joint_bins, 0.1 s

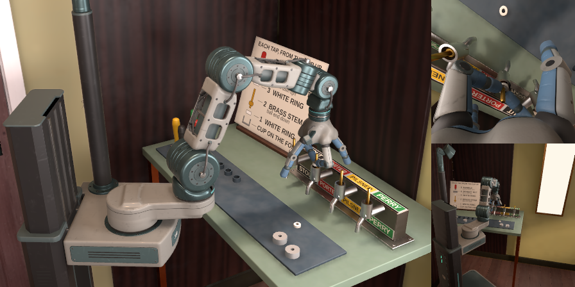R joints -6 -23 16 99 0 65 -84, 563 197 122, 0 0 -100, -38 92 0, 11, tips 0 -15 128, 101 0 154, 0 15 127, -102 0 154. Torso joints 559. Base. Camera 382 -1356 1011, -6 88 -46, 100 6 -2

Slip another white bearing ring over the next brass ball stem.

128 128 129 129 128 127 128 0 128 128 128 128 128 128 128 128 128 128 128 128 128 128 128 128
